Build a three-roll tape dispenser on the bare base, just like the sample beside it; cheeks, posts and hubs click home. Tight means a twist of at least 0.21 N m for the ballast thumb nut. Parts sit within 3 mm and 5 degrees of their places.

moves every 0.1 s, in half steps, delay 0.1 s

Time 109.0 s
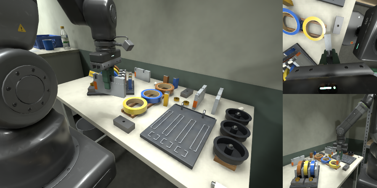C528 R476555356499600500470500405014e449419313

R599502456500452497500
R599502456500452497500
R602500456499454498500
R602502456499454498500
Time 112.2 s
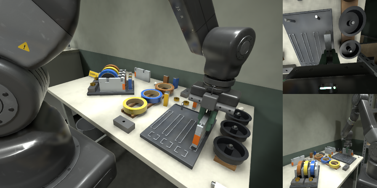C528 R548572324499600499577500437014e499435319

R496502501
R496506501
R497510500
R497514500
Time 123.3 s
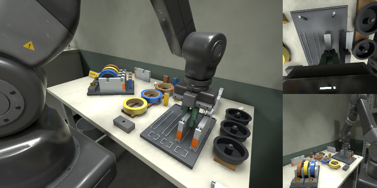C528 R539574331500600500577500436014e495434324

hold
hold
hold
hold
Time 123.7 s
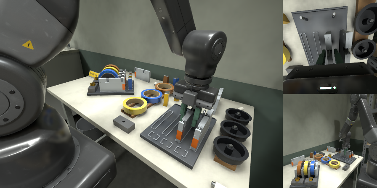C528 R539574331500600500577500437028e495434324

hold
R499488498
R499472498
R498450501
R504434505
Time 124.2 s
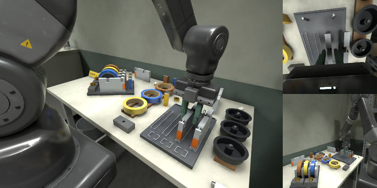C528 R539568331500600500577500436028e490431321

R517430517
R535442531500498500508
R553466550500496500500
R568490564500496500500
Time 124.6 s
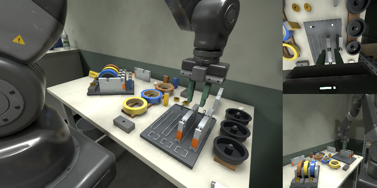C528 R546556338500600500578500438029e487429320

R576506571
R576512571502496499500
R575514569502496499500
R576514568502496499500
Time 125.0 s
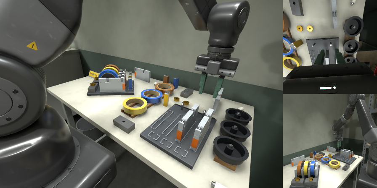C528 R563558353500600500580500440036e498438329

R576514568
R572512566500496500500
R562510559
R551508550500498497500
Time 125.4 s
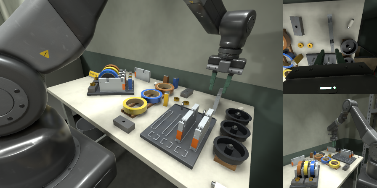C528 R579561367499600500581501442036e508450338

R535506534500498497500
R521502519502498499500
R507500507
R501498502
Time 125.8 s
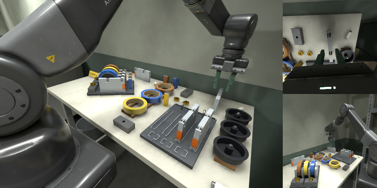C528 R584562372500600500582500443036e512455341

R497498500
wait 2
R497508500
R497520500
R498538501
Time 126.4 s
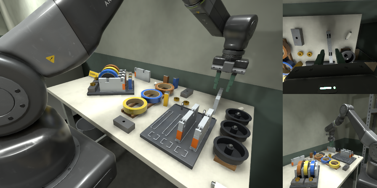C528 R584565373500600500582500443036e512456342

R498550501
R498554501
R497548500
R499534498
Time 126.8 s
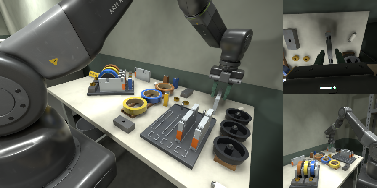C528 R585576373500600500582500443036e516461344

R499520498
hold
R497500500
R497498500500500500464
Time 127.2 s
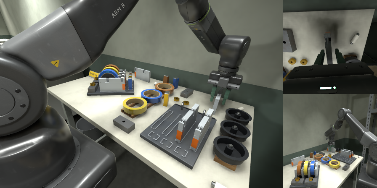C528 R585579373500600500582500443036e517463345

hold
hold
hold
hold
hold
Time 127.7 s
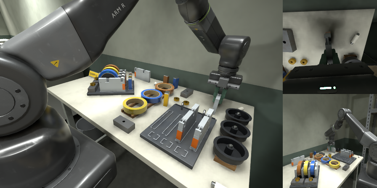C528 R585579373500600500582500443014e517463345

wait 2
R497486500
R497470500500502500500
R493444497499506498500
R488424494499514498500
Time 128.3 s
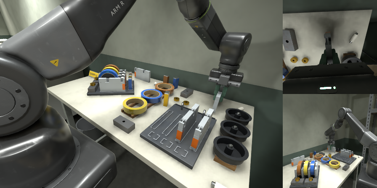C528 R584573373500600500581500441014e515459343

R479420488500530500500
R470428482501546502500
R464448477500560500500
R457468474500568500500
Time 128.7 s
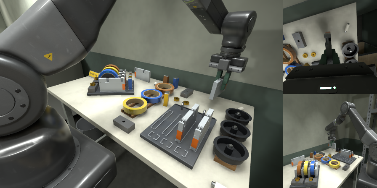C528 R579558369500600500558500419014e507449338

R454482474500572500500
R454486474500572500500
R456488473500572500500
R456490473500572500500
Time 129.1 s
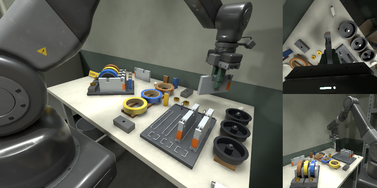C528 R570555363501600500508500400014e501442334

R455490471500572500500
R454490474501574502500
R454488474501574502500
R456488473500572500500
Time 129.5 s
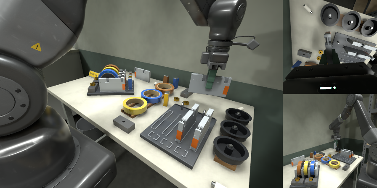C528 R560554358500600500455500411014e494436330

R455488471500572500500
R456490473500572500500
R456490473498572501500
R456488473498572501500
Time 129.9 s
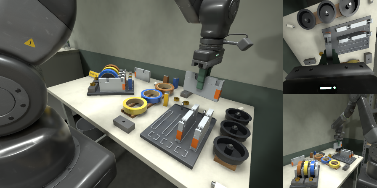C528 R551552352500600500416500446014e488431326

R455488471500574500500
R455488471500574500500
R455490471500572500500
R456490473500572500500
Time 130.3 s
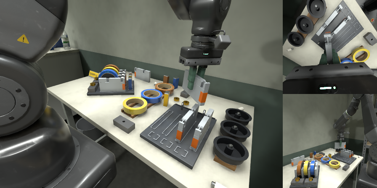C528 R542550346500600500400500497014e480427321

R456494473500572500500
R457500474500570500500
R461518476500564500500
R469536481500554500500
